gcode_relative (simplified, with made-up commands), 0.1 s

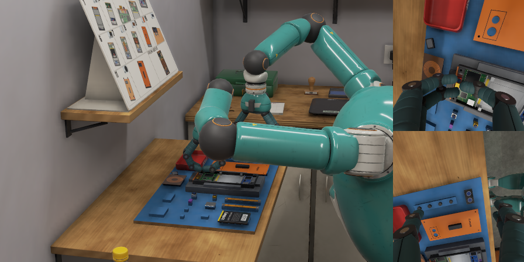R 386 -145 981, 0 0 -100, -99 17 0, 126, tips 0 -75 146, 12 74 147, -12 74 147. L 508 45 946, 24 1 -97, -95 -19 -24, 1, tips 0 11 130, 12 -10 132, -12 -5 129. Base. Camera 89 1681 1602, 24 -92 -30, -97 -25 -2

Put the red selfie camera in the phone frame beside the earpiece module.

T2 G91 G1 X-0.6 Y0.9 Z-2.0 A0.0 B0.0 C0.0 S0.5
